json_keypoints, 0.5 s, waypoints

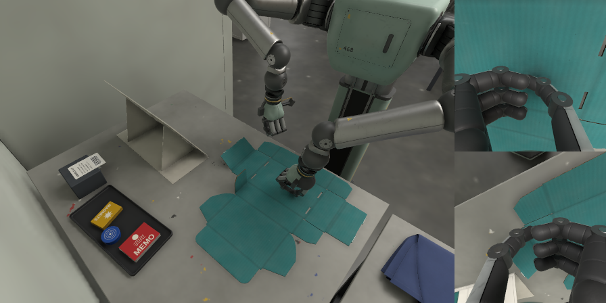R 411 -177 901, 1 -1 -100, 36 93 0, 0, tips 0 0 145, 23 11 108, 0 12 109, -23 11 108. L 538 26 817, -8 -19 -98, 3 98 -20, 0, tips 0 -1 143, 23 -11 108, 0 -11 108, -23 -11 108. Base. Camera 1096 234 1583, -52 -48 -71, -66 75 -3
{"right": {"points": [410.0, -176.0, 1021.2, 407.0, -186.1, 901.2, 414.2, -167.4, 901.1], "thumb": [0.0, 0.0, 144.8], "index": [23.0, 11.2, 108.5], "middle": [0.0, 11.6, 108.6], "ring": [-23.0, 11.2, 108.5]}, "left": {"points": [547.2, 49.1, 934.6, 537.9, 35.6, 815.3, 537.3, 16.0, 819.3], "thumb": [0.0, -1.2, 143.1], "index": [23.0, -10.5, 108.2], "middle": [0.0, -11.3, 108.4], "ring": [-23.0, -10.6, 108.2]}, "base": [0.0, 0.0, 0.000]}

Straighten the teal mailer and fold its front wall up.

{"right": {"points": [373.8, -88.6, 989.0, 368.0, -97.6, 869.0, 381.0, -82.4, 868.9], "thumb": [0.0, 0.7, 145.2], "index": [23.0, 11.3, 108.6], "middle": [0.0, 12.3, 109.3], "ring": [-23.0, 11.3, 108.6]}, "left": {"points": [544.9, 50.5, 919.9, 533.8, 48.7, 798.8, 532.8, 9.5, 806.0], "thumb": [0.0, 26.4, 153.8], "index": [23.0, -10.7, 108.1], "middle": [0.0, -11.3, 108.7], "ring": [-23.0, -10.7, 108.1]}, "base": [0.0, -0.1, 0.000]}
